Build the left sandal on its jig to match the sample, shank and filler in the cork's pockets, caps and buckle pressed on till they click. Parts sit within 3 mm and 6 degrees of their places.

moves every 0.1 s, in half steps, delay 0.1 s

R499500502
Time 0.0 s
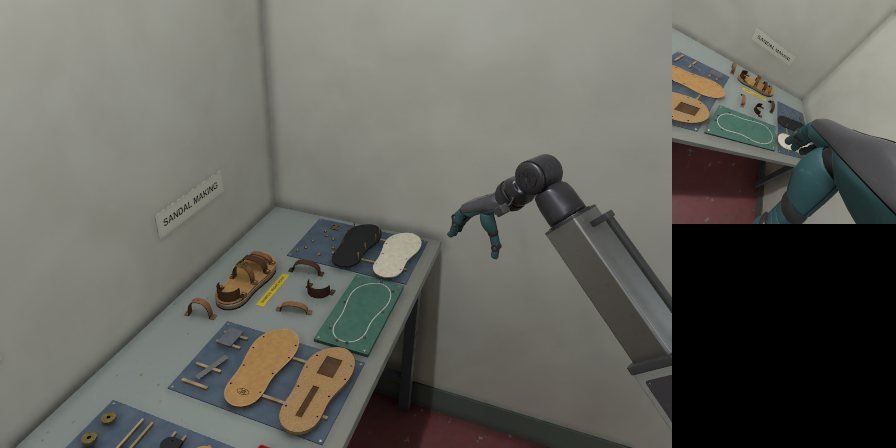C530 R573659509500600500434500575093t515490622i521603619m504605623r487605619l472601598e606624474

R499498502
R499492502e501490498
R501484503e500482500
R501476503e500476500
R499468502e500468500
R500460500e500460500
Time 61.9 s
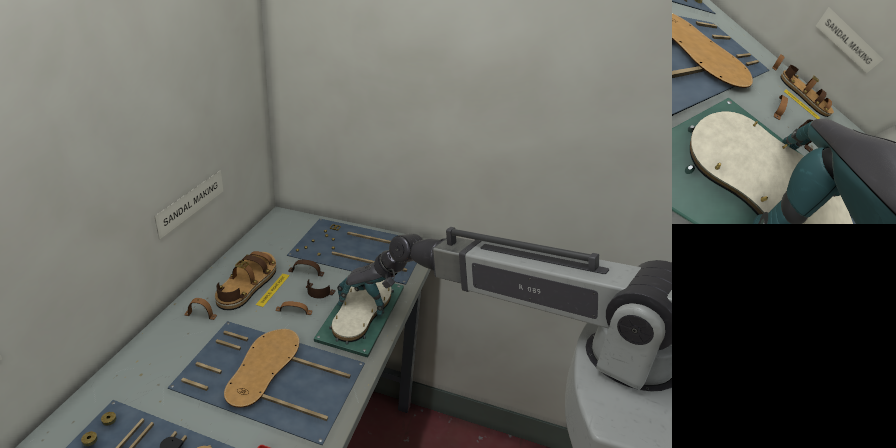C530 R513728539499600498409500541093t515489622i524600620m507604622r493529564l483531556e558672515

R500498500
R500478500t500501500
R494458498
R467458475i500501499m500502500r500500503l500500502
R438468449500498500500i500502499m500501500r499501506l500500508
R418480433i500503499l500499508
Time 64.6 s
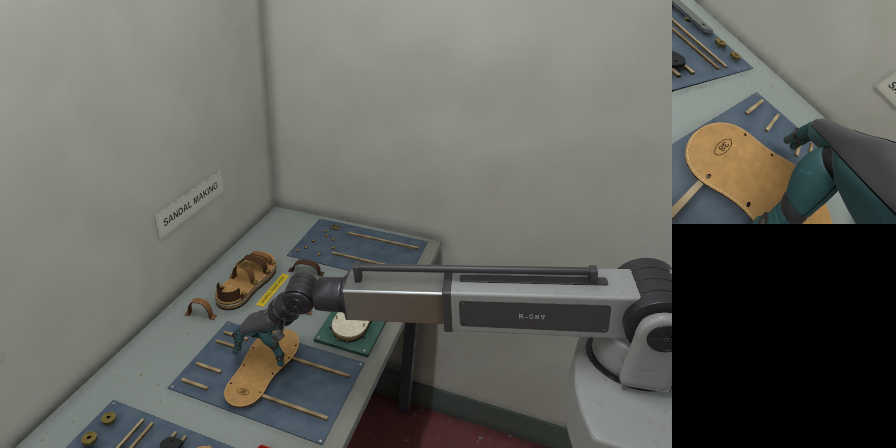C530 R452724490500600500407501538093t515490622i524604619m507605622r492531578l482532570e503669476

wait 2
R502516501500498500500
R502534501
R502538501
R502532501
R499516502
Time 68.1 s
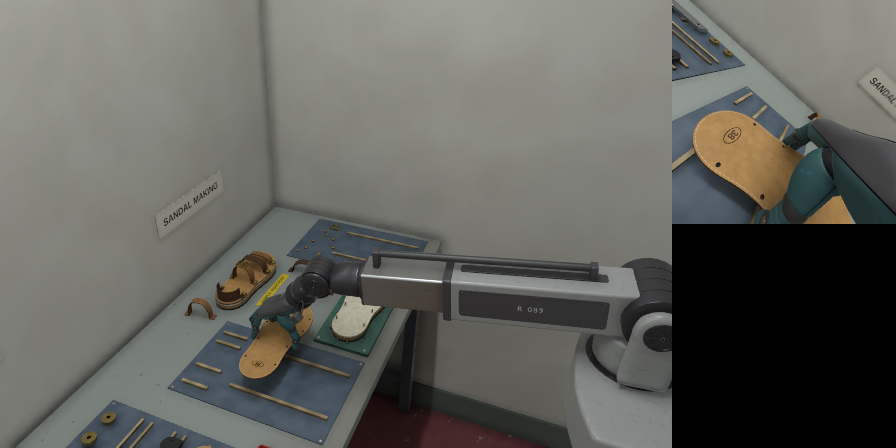C530 R467717501500600500407500538090t515496622i524600620m506601622r492528564l484531556e517664485

R596500585
R594500584
R595502583501502498500
R595502583
R595500583
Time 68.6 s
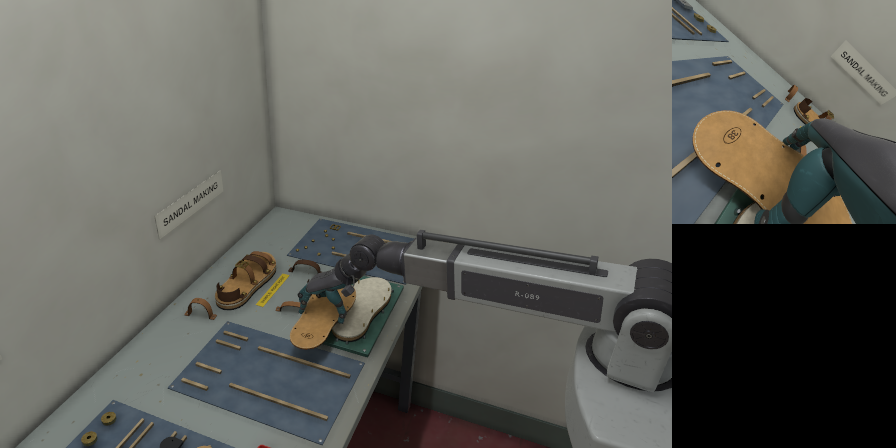C530 R494717523500600500408500539090t515496622i524600620m506601622r492528564l484531556e542664502

R589502580501502498500
R582504573
R558516551
R534526530
R514518514
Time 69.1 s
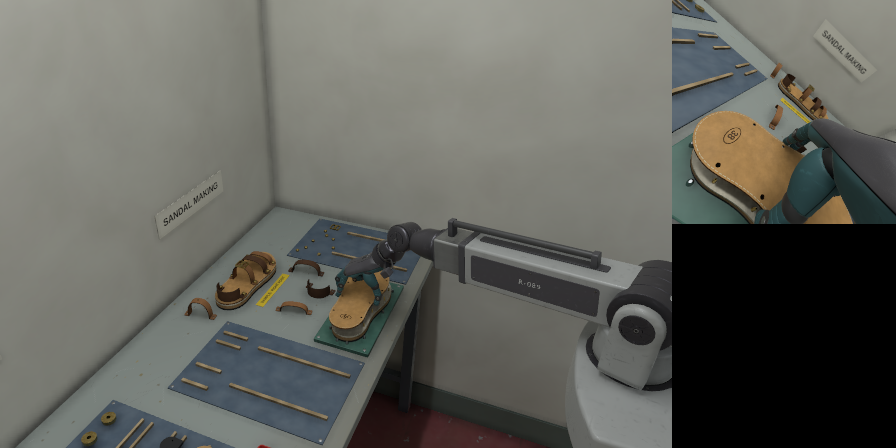C530 R513720538500600500408500540090t515496622i524600620m506601622r492528564l484531556e557665513

R502506505500502500500
hold
Rt501520501i499495501l500500501
R498500499
hold
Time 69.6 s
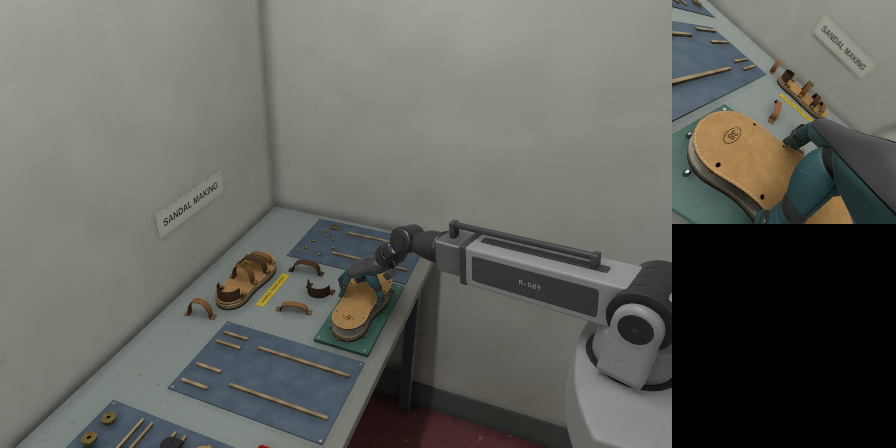C530 R514721539500600500409500541090t515496622i523600620m506601622r492528564l483531556e559667515

R498500499
hold
R498500499
hold
R497500501
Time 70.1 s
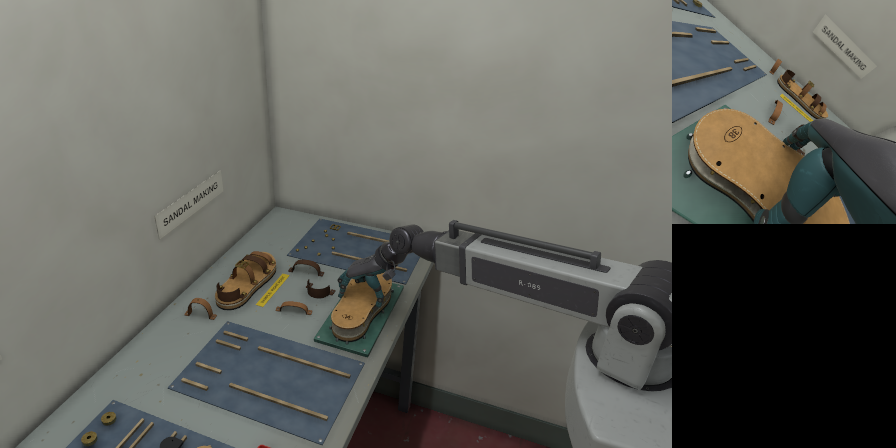C530 R514721539500600500409500541090t516496622i523600620m506601622r492528564l483531556e558667514

hold
R500504500
R502512501502498501500
R500516500504498501500
R500514500
